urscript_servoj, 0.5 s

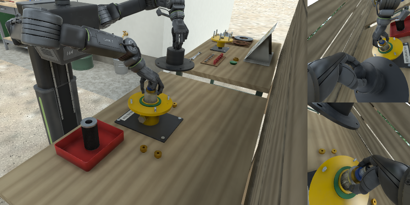R joints 106 26 -115 110 60 -49 71, 508 4 153, 0 0 -100, 87 50 0, 48, tips 12 10 104, 19 70 105, 5 70 105, -9 36 47, -18 35 43. L joints 123 64 -112 109 107 -56 -3, 507 223 292, 0 0 -100, -71 70 0, 27, tips 13 -19 104, 20 -58 105, 6 -58 105, -9 -36 47, -18 -35 43. Torso joints 757. Base. Camera 906 -682 572, -42 75 -51, 86 51 4
servoj([1.8485, 0.4510, -2.0070, 1.9283, 1.0485, -0.8591, 1.2308]) # right
rq_move(103) # right
set_thumb([0.012, 0.010, 0.104]) # right
set_index([0.019, 0.070, 0.105]) # right
set_middle([0.005, 0.070, 0.105]) # right
set_ring([-0.009, 0.036, 0.047]) # right
set_little([-0.018, 0.035, 0.043]) # right
servoj([2.1527, 1.1159, -1.9541, 1.8967, 1.8762, -0.9844, -0.0492]) # left
rq_move(170) # left
set_thumb([0.013, -0.019, 0.104]) # left
set_index([0.020, -0.058, 0.105]) # left
set_middle([0.006, -0.058, 0.105]) # left
set_ring([-0.009, -0.036, 0.047]) # left
set_little([-0.018, -0.035, 0.043]) # left
set_torso([0.757])
set_base([0.000, 0.000, 0.0000])

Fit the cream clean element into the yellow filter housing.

servoj([1.7965, 0.4436, -2.0217, 1.9181, 0.9747, -0.8488, 1.2655]) # right
rq_move(150) # right
set_thumb([0.014, 0.033, 0.100]) # right
set_index([0.018, 0.056, 0.104]) # right
set_middle([0.005, 0.060, 0.104]) # right
set_little([-0.018, 0.034, 0.043]) # right
servoj([2.1564, 1.1149, -1.9516, 1.8953, 1.8793, -0.9890, -0.0488]) # left
rq_move(217) # left
set_thumb([0.014, -0.037, 0.099]) # left
set_index([0.019, -0.051, 0.103]) # left
set_middle([0.005, -0.050, 0.102]) # left
set_base([0.000, 0.000, -0.0001])
